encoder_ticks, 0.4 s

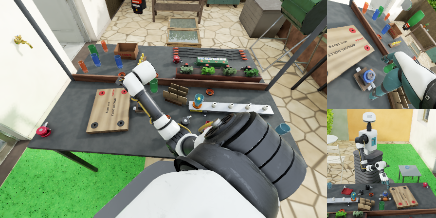R joints 18 9 106 -3 -89 19, 507 -310 986, 0 0 -100, 94 -34 0, 96, tips 15 -12 123, 24 105 124, 6 106 125, -10 40 66, -21 39 60. Torso joints 437. Base. Head -43 54. Camera 46 -53 1530, 43 -40 -81, -68 -73 0
2251,2155,3253,2018,1039,2263,96,15,-12,123,24,105,124,6,106,125,-10,40,66,-21,39,60,437,0,0,2048,1559,2663

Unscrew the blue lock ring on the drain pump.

2247,2127,3181,1936,1093,2348,77,15,1,124,24,90,125,6,93,125,-10,40,66,-21,38,60,437,0,0,2048,1559,2663
